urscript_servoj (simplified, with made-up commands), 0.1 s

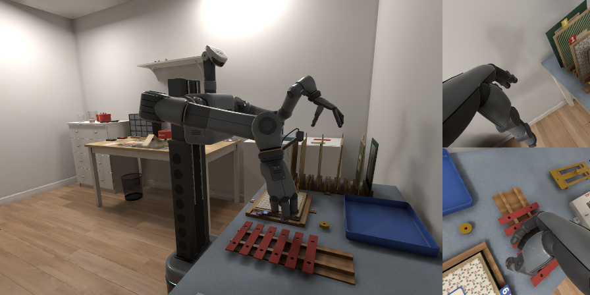R joints 29 94 -40 103 80 -68 84, 538 -478 70, -9 41 -91, 49 -78 -40, 26, tips 17 25 123, 25 68 124, 6 68 124, -13 40 67. L joints 52 49 -30 117 47 -99 54, 598 154 233, 0 0 -100, -100 0 0, 96, tips 17 13 122, 29 -106 123, 6 -107 125, -18 -107 121. Torso joints 577. Base. Camera 655 -1051 348, -46 87 -19, 89 46 -3
right: servoj([0.5124, 1.6377, -0.6908, 1.7931, 1.4011, -1.1896, 1.4692])
right: rq_move(185)
right: set_thumb([0.017, 0.025, 0.123])
right: set_index([0.025, 0.068, 0.124])
right: set_middle([0.006, 0.068, 0.124])
right: set_ring([-0.013, 0.040, 0.067])
left: servoj([0.9038, 0.8639, -0.5312, 2.0351, 0.8205, -1.7292, 0.9417])
left: rq_move(0)
left: set_thumb([0.017, 0.013, 0.122])
left: set_index([0.029, -0.106, 0.123])
left: set_middle([0.006, -0.107, 0.125])
left: set_ring([-0.018, -0.107, 0.121])
set_torso([0.577])
set_base([0.000, 0.000, 0.0000])

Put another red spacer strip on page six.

right: servoj([0.5468, 1.6353, -0.7454, 1.7597, 1.3740, -1.1008, 1.3025])
right: rq_move(184)
right: set_thumb([0.017, 0.026, 0.123])
right: set_index([0.026, 0.067, 0.124])
right: set_middle([0.006, 0.069, 0.124])
right: set_ring([-0.013, 0.041, 0.066])
set_base([0.000, 0.000, 0.0004])
